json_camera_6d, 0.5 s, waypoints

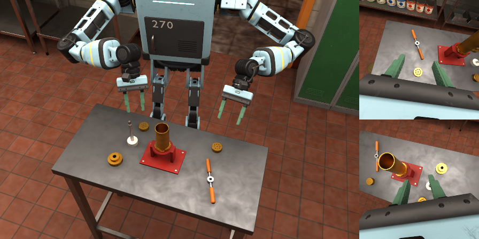R -169 -43 1233, 8 96 28, -98 12 -13, 45. L 193 -3 1253, -32 95 6, -91 -32 26, 66. Base. Camera 1140, 1 -65 -76
{"right": {"position": [-0.169, -0.043, 1.233], "rotation": [0.161, 0.265, -0.951, -0.983, 0.125, -0.132], "gripper": 0.045}, "left": {"position": [0.193, -0.003, 1.253], "rotation": [-0.262, -0.030, -0.965, -0.910, -0.324, 0.258], "gripper": 0.066}, "base": [0.000, 0.000, 0.000]}

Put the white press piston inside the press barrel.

{"right": {"position": [-0.212, -0.045, 1.284], "rotation": [0.268, 0.001, -0.963, -0.926, 0.277, -0.258], "gripper": 0.045}, "left": {"position": [0.193, -0.003, 1.253], "rotation": [-0.263, -0.029, -0.964, -0.911, -0.322, 0.258], "gripper": 0.066}, "base": [0.000, 0.000, 0.000]}
